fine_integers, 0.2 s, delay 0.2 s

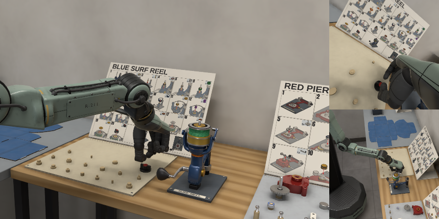R 599 290 32, -2 2 -100, 71 70 0, 4, tips 22 40 128, 24 73 131, 8 52 89, -13 48 80. Base. Camera 360 -660 440, 28 93 -25, 96 -28 5
59864,28978,3245,-12047,-28726,-154,398,2220,3958,12835,2409,7290,13093,813,5241,8917,-1328,4839,7957,0,0,0

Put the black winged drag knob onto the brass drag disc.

59843,28968,1393,-12172,-28674,-153,419,2206,3910,12847,2406,7297,13099,811,5247,8934,-1327,4839,7969,13,-1,-4
